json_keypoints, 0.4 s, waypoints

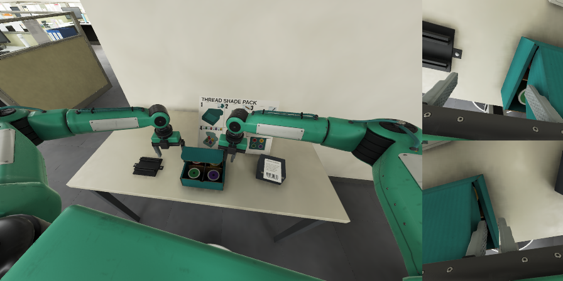R 525 35 128, -8 5 -100, 5 -100 -6, 19. L 488 299 125, -7 -7 -100, 21 -98 6, 109. Base. Head 14 46. Camera 133 21 649, 67 17 -72, 24 -97 0
{"right": {"points": [534.2, 29.0, 247.6, 524.1, 54.9, 129.2, 525.9, 15.6, 127.0]}, "left": {"points": [496.4, 307.6, 244.3, 501.5, 235.8, 128.5, 474.8, 362.2, 121.2]}, "base": [0.0, 0.0, 0.000], "head": [0.244, 0.805]}

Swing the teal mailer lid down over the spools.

{"right": {"points": [495.1, 28.3, 229.0, 513.3, 52.8, 111.2, 517.6, 12.9, 110.4]}, "left": {"points": [460.3, 299.5, 226.9, 490.3, 235.7, 110.0, 471.6, 364.4, 107.4]}, "base": [-0.1, 0.1, 0.000]}
